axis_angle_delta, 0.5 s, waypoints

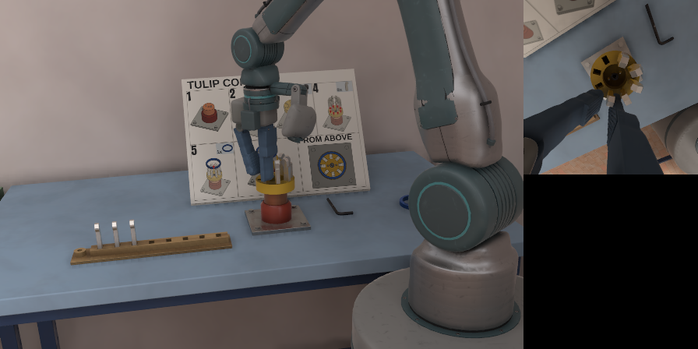R 400 234 118, 0 -1 -100, -73 -69 1, 14. Camera -712 408 491, 94 -14 -32, -16 -99 -4

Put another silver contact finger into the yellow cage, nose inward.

position: -0.3 2.6 5.5; rotation: 0.38 -0.33 -0.86 15.1; gripper: 1.7
